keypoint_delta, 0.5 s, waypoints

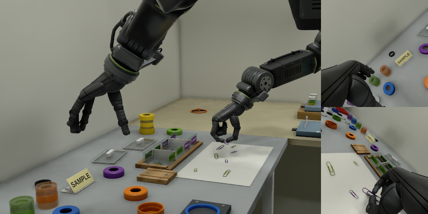R 169 344 1168, -2 98 -19, -100 -4 -8, 1, tips 15 29 90, 16 47 92, 6 37 56, -8 34 50, -18 34 46. L -117 203 813, 0 100 0, 92 0 -39, 81, tips 13 10 103, 18 -89 104, 3 -90 105, -11 -90 102, -24 -88 86. Camera 385, -1 20 98, 100 3 0

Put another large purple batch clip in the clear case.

R404499596500501502510501500t500503498i500497499m500500501r500500500l500500500 L500500500500500500500500500
